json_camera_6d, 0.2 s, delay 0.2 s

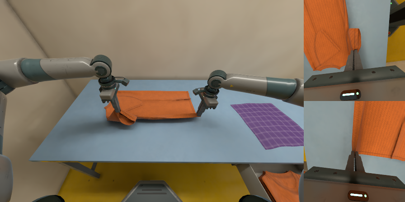R 305 82 656, 0 71 71, -1 -71 71, 4. L -194 49 577, 0 71 70, 0 70 -71, 2. Base. Head 0 45. Camera 1415, 0 -71 -71
{"right": {"position": [0.305, 0.082, 0.656], "rotation": [-1.000, 0.008, -0.005, -0.009, -0.706, 0.708], "gripper": 0.004}, "left": {"position": [-0.194, 0.049, 0.577], "rotation": [1.000, -0.003, 0.000, 0.002, 0.702, -0.713], "gripper": 0.002}, "base": [0.000, 0.000, 0.000], "head": [-0.001, 0.784]}

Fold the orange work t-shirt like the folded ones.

{"right": {"position": [0.305, 0.059, 0.670], "rotation": [-1.000, 0.008, -0.004, -0.008, -0.707, 0.707], "gripper": 0.000}, "left": {"position": [-0.195, -0.016, 0.620], "rotation": [1.000, -0.003, 0.002, 0.003, 0.707, -0.707], "gripper": 0.000}, "base": [0.000, 0.000, 0.000], "head": [-0.001, 0.784]}
